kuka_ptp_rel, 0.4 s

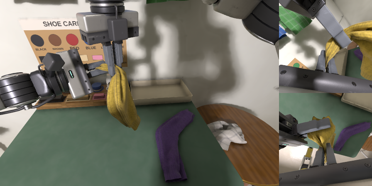R joints 115 9 -86 76 -68 103 43, 432 5 1073, 0 0 -100, 46 -89 0, 8. L joints 82 54 -86 116 -157 0 -173, 488 19 1059, 46 -89 0, -51 -27 -82, 4. Torso joints 331. Base. Head -8 36. Camera 126 -12 1220, 80 -11 -59, -14 -99 0

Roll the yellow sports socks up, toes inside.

R: PTP_REL {A1 -0.51, A2 0.26, A3 -0.17, A4 0.74, A5 -0.36, A6 -0.50, A7 0.29}
R: GRIP(5.6)
L: PTP_REL {A1 -1.48, A2 -0.11, A3 0.74, A4 -0.10, A5 -1.18, A6 -0.07, A7 0.19}
L: GRIP(4.0)
SET_torso({t1 37.0})
